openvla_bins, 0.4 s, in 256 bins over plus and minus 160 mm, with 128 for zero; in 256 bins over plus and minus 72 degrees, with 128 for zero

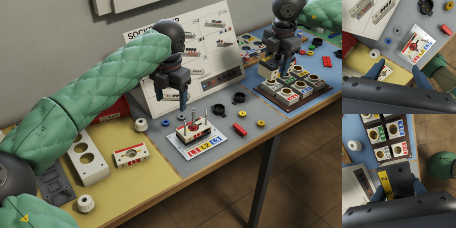R 335 -147 1018, 5 74 67, 54 54 -65, 56. L 0 -37 931, 5 74 67, 81 37 -46, 74. Camera 747, -5 -74 -67

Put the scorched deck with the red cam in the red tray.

128 128 128 128 128 128 106 189 127 146 129 150 148 172
